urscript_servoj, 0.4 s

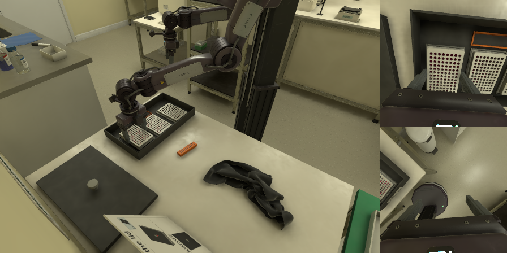R joints -31 -1 3 120 -9 -85 6, 310 -228 142, 7 0 -100, 0 -100 0, 110. L joints 15 -3 -3 61 8 -76 -54, 512 193 44, -1 0 -100, -76 -65 0, 80. Torso joints 945. Base. Camera 429 866 671, -15 -72 -67, -98 21 0
servoj([-0.5342, -0.0198, 0.0529, 2.0889, -0.1640, -1.4833, 0.1044]) # right
rq_move(0) # right
servoj([0.2639, -0.0489, -0.0573, 1.0576, 0.1413, -1.3242, -0.9372]) # left
rq_move(70) # left
set_torso([0.945])
set_base([0.000, 0.000, 0.0000])

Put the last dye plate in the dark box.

servoj([0.2662, -0.0500, -0.0559, 1.0460, 0.1397, -1.3138, -0.9358]) # left
rq_move(89) # left
set_base([0.000, 0.000, -0.0005])
